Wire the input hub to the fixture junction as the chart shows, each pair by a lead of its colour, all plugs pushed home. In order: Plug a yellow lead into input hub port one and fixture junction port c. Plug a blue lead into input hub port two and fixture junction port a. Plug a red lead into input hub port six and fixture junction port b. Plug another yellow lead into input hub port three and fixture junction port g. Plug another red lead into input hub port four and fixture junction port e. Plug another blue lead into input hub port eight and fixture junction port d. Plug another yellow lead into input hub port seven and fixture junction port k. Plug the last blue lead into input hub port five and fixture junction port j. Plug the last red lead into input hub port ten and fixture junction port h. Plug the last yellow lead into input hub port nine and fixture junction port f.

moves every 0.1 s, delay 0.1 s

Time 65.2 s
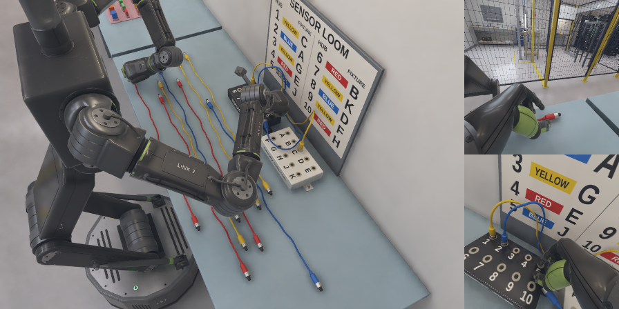C553 R534716456485593534586495550005t515533624i516563625m506543573r490540565l478539559e503681350 L412719510465574558590508543012t515472624i515434625m506456574r490460566l478460559e421643538

R500501497514500507500
R501501497514500507500t500499500
R501501497515500507500
R501501497514500506500
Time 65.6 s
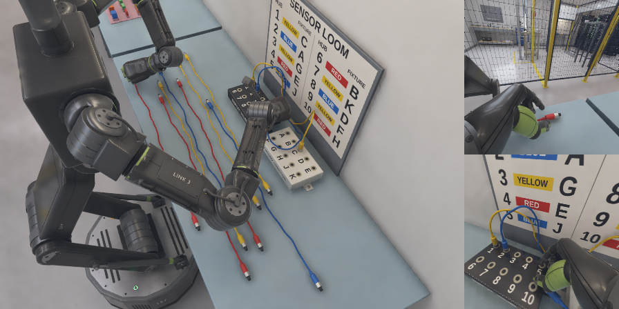C553 R534716456476581553587494549009t515530625i516564626m506543574r490540566l478539560e499684344 L412719510465574558590508543012t515472624i515434625m506456574r490460566l478460559e421643538

R500500497509500503500
R500499499503501501500
R499499500
hold
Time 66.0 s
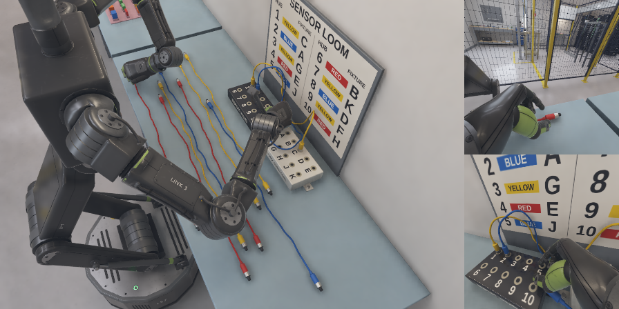C553 R534716455473574562588492548009t515529625i516564626m506543574r490540566l478539560e498686342 L412719510465574558590508543012t515472624i515434625m506456574r490460566l478460559e421643538

Rt500498500i499502500
R499495499
R499491498t500499500
R498489495500505501500e501496496
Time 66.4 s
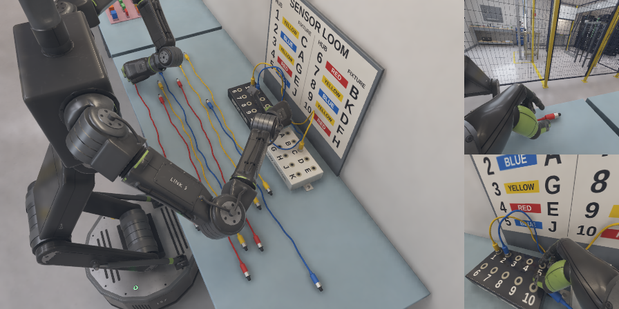C553 R534715455473574562588492548011t515528625i515566626m506543574r490540566l478539560e498685342 L412719510465574558590508543012t515472624i515434625m506456574r490460566l478460559e421643538

R497490490499510503500e497500493
R496492483499511503500
R495494479499512503500
R495497477499512503500
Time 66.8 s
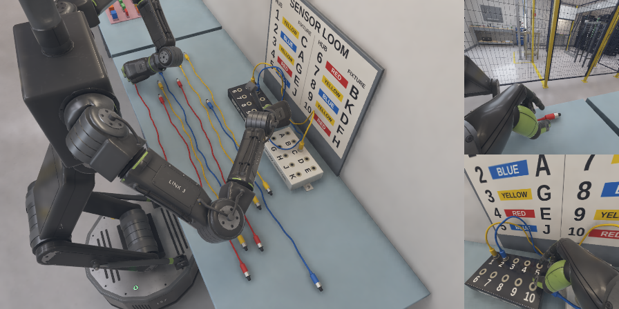C553 R533712450479574564594496535011t515528625i515566626m506543574r490540566l478539560e495686336 L412719510465574558590508543012t515472624i515434625m506456574r490460566l478460559e421643538

R495499477499510503500
R496500480499508502500
R497500484500506501500
R497500488500503501500
